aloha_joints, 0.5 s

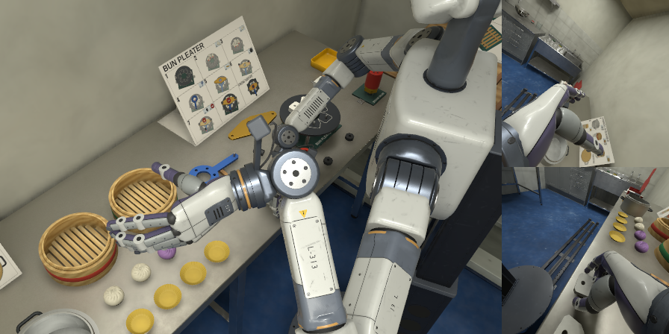R joints 43 42 -94 91 96 -33 -40, 336 -86 18, -33 8 -94, 25 97 0, 37, tips 15 11 124, 15 82 125, 6 44 74, -10 41 66, -22 39 60. L joints -2 74 46 140 36 -96 135, 438 474 667, 98 -4 -22, -3 -100 4, 96, tips 15 12 123, 21 -106 124, 4 -106 125, -13 -107 122, -28 -104 102. Torso joints 889. Base. Camera 158 839 1220, 20 -64 -74, -94 -35 4
[-0.037, 1.290, 0.802, 2.445, 0.622, -1.673, 2.353, 1.00, 0.015, 0.012, 0.123, 0.021, -0.106, 0.124, 0.004, -0.106, 0.125, -0.013, -0.107, 0.122, -0.028, -0.104, 0.102, 0.752, 0.731, -1.637, 1.596, 1.677, -0.575, -0.706, 0.38, 0.015, 0.011, 0.124, 0.015, 0.082, 0.125, 0.006, 0.044, 0.074, -0.010, 0.041, 0.066, -0.022, 0.039, 0.060, 0.889, 0.000, 0.000, 0.000]

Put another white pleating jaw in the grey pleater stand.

[-0.037, 1.290, 0.802, 2.445, 0.622, -1.673, 2.353, 1.00, 0.015, 0.012, 0.123, 0.021, -0.106, 0.124, 0.004, -0.106, 0.125, -0.013, -0.107, 0.122, -0.028, -0.104, 0.102, 0.752, 0.731, -1.637, 1.596, 1.676, -0.574, -0.706, 0.25, 0.015, 0.019, 0.124, 0.015, 0.072, 0.126, 0.007, 0.043, 0.074, -0.010, 0.041, 0.066, -0.021, 0.039, 0.060, 0.889, 0.000, 0.000, 0.000]
